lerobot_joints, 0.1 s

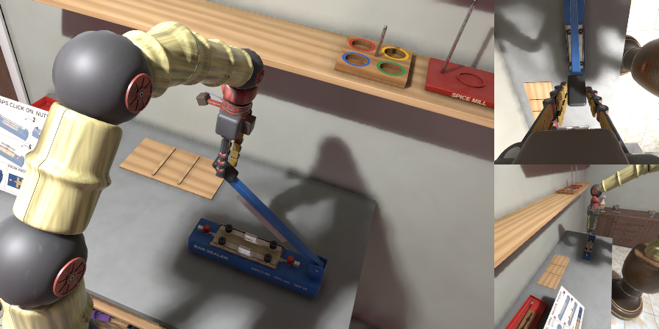R joints 2 6 25 88 6 61 81, 588 4 356, 0 9 -100, -100 -7 0, 40. Torso joints 258. Base. Camera -122 -318 1081, 69 26 -68, 43 -90 9
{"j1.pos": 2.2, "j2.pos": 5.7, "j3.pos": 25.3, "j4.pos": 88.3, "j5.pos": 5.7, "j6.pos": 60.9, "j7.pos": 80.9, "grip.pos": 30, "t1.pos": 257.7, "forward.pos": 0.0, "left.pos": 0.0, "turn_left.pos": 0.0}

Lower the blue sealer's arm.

{"j1.pos": -1.5, "j2.pos": 7.0, "j3.pos": 28.0, "j4.pos": 90.1, "j5.pos": 6.0, "j6.pos": 54.9, "j7.pos": 83.9, "grip.pos": 22, "t1.pos": 257.7, "forward.pos": 0.0, "left.pos": 0.0, "turn_left.pos": 0.0}
